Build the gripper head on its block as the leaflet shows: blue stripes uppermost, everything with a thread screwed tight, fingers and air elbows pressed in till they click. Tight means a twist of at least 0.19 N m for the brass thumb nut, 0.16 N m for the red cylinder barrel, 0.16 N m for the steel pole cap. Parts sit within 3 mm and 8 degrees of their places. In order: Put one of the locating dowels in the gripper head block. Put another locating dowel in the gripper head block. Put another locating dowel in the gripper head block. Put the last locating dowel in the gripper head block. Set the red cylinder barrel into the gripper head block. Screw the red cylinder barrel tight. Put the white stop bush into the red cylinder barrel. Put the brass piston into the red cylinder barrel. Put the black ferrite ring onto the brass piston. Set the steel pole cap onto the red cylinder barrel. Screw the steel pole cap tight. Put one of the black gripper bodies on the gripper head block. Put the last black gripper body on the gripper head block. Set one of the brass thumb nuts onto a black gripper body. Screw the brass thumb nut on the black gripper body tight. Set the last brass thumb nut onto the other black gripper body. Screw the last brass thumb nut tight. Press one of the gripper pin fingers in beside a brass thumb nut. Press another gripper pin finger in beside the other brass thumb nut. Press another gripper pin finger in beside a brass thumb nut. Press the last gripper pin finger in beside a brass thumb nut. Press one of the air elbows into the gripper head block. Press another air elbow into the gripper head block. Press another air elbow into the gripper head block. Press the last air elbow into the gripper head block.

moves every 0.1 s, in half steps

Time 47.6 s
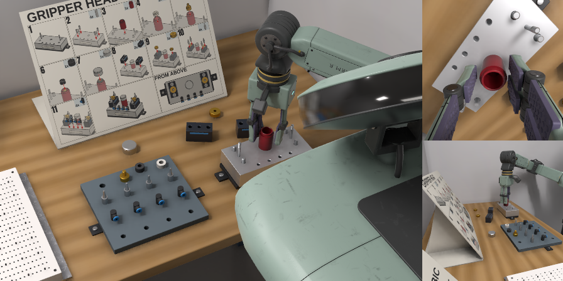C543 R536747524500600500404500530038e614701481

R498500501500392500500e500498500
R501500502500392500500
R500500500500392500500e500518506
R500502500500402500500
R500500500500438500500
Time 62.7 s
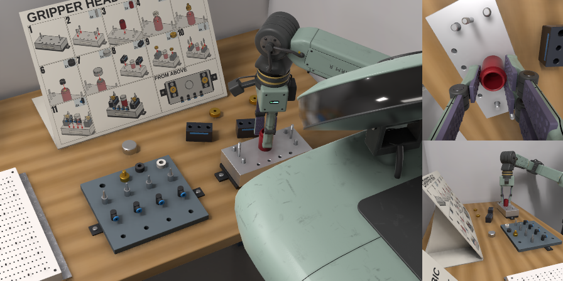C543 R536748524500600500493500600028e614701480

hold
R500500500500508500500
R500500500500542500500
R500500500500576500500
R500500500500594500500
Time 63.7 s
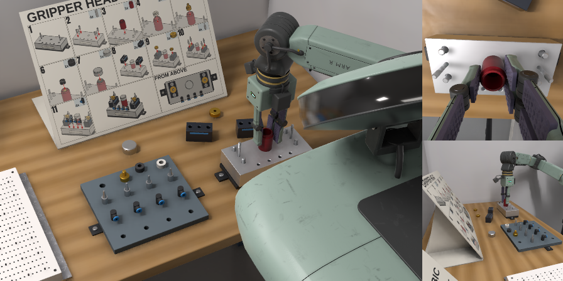C543 R536748524500600500591500541028e613692477

R500500500500594500500e501502502
R500500500500596500500e501504502
R500500500498598501500e501506502
R498500501500596500500e501504502
R498500501500578500500
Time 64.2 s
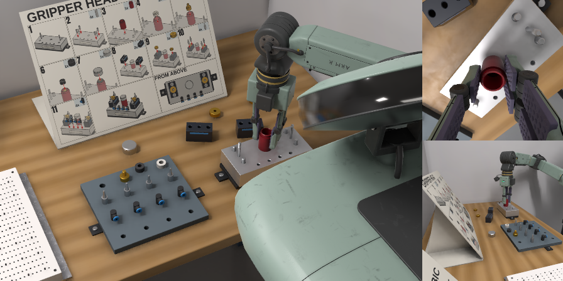C543 R536748524500600500589500455028e613692477

R498500501500560500500
R500500500500544500500e501504502
R498500501500534500500e505526509
R498500501501518502500
hold
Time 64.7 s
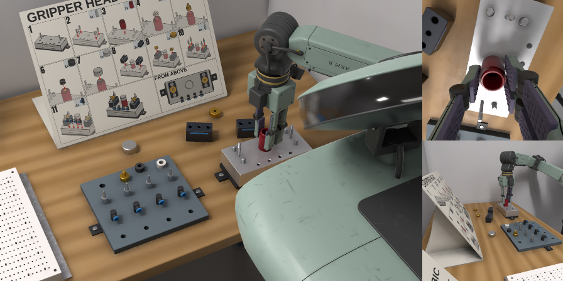C543 R536748524500600500567500426028e613693478

hold
R498500501500502500510
hold
hold
hold
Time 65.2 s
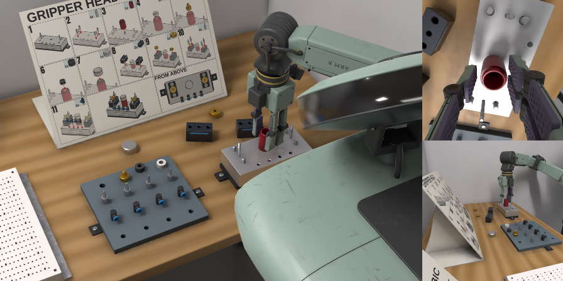C543 R536748524500600500566500425038e613693478

R500496500
R500482500
R498464501
R491440499
R478426496
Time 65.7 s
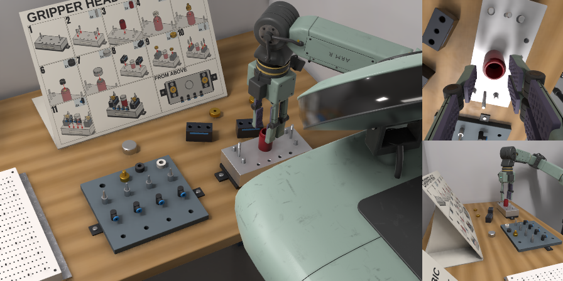C543 R535740524500600500566500425038e611689477

R445448492500498500500
R415482489500496500491
R402508489500494500500e440512561
R400518488500494500500e436532568
R404524488498494501500e433522559
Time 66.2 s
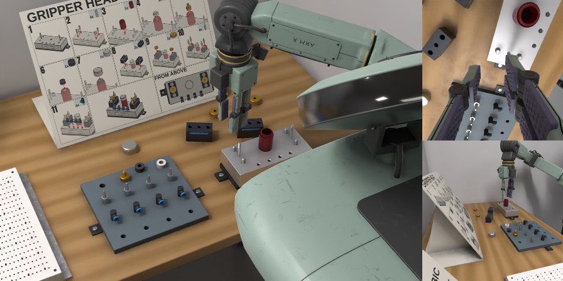C543 R514735521500600500569500428029e597688489

R402528487500494500500e427508548
R402530487501494502500
R404532488501494502500
R410538488501494502500
R421546489
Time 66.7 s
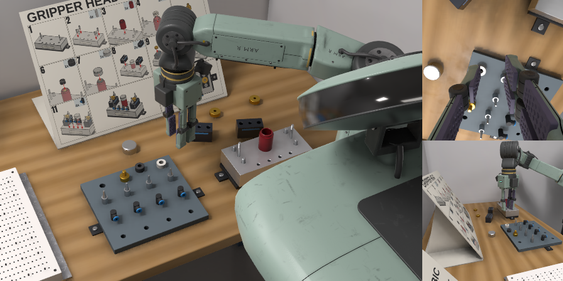C543 R488744518500600500573499432029e576690500

R450554495501498502500
R480554498
R496544499
R500530500
hold
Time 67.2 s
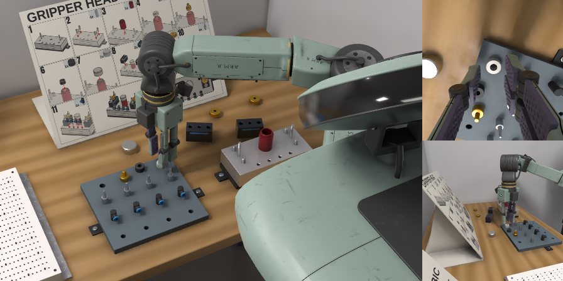C543 R481756517500600500574500432029e570695504

R502504499
hold
R500500500
R500502500
R500508500
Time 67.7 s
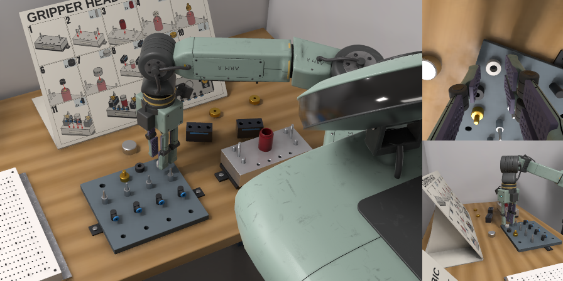C543 R481757517500600500574500432029e571695504

R500516500
R500516500
R500512500
R500506500
hold
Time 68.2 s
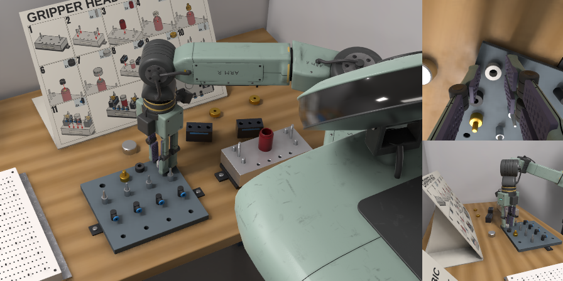C543 R481760517500600500574500432029e571696504

hold
R500500500500500500471
hold
hold
hold
hold
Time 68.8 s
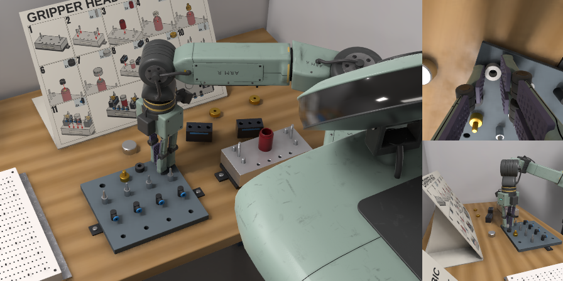C543 R481760517500600500574500432018e571696504

hold
hold
hold
R500482500
R504462501
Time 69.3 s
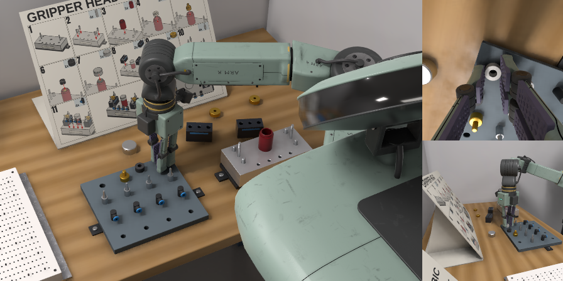C543 R481759517500600500574500432018e571696504

R528446504e524484488
R557440507
R579448511
R592460511
R597468514
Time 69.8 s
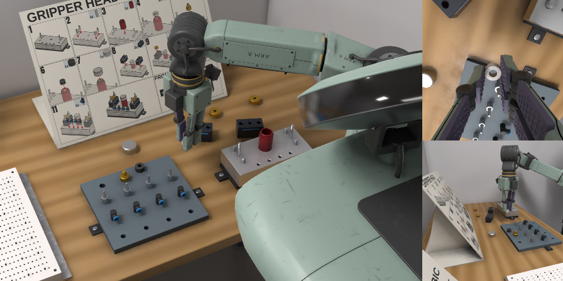C543 R497745519499600500573501432018e585691497

R597470514499500498500
R598470513
R598470511e566506456
R598472511
R592478513
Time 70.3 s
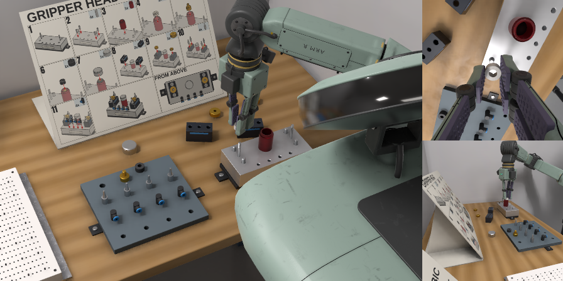C543 R524737522499600500573501432018e605692485

R574496510
R552514507
R526522504
R509522501
R500514500
